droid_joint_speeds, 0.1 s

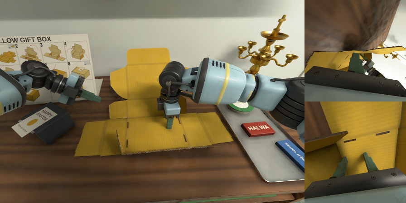R joints 118 27 -90 88 -94 89 -27, 559 -125 15, 0 -1 -100, -100 3 0, 49. L joints 118 35 -92 60 -40 66 -144, 657 150 82, 2 -79 -62, 40 -56 73, 0. Torso joints 341. Base. Head -8 41. Camera 217 -12 430, 74 -11 -66, -14 -99 0

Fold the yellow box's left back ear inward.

[-0.01, 0.00, 0.00, 0.00, 0.00, 0.00, 0.00, 0.56, -0.29, -0.33, 0.04, -0.32, -0.05, -0.16, -0.17, 1.00, 0.003, 0.000, 0.000, 0.00, 0.00, 0.00]
